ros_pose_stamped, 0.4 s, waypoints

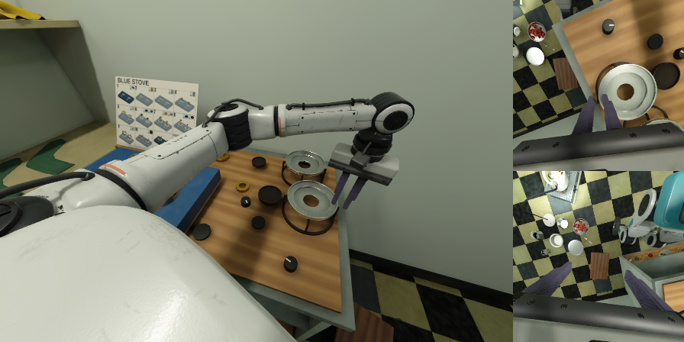R 220 -381 211, 0 0 -100, 0 100 0, 128. L 526 69 129, -1 1 -100, -14 99 1, 20. Base. Head 40 41. Camera 135 54 516, 57 48 -66, 64 -76 0
right_pose: {position: {x: 0.2204, y: -0.3810, z: 0.2106}, orientation: {x: 0.000, y: -1.000, z: 0.000, w: 0.000}}
right_gripper: {position: 0.1280}
left_pose: {position: {x: 0.5260, y: 0.0695, z: 0.1288}, orientation: {x: 0.070, y: -0.998, z: -0.003, w: 0.004}}
left_gripper: {position: 0.0200}
base: {forward: 0.0000, left: 0.0000, turn_left: 0.000}
head: {pan: 0.700, tilt: 0.720}

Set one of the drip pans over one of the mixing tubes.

right_pose: {position: {x: 0.2203, y: -0.3807, z: 0.2108}, orientation: {x: 0.000, y: -1.000, z: 0.000, w: 0.000}}
left_pose: {position: {x: 0.5298, y: 0.0718, z: 0.0990}, orientation: {x: 0.070, y: -0.998, z: -0.001, w: 0.000}}
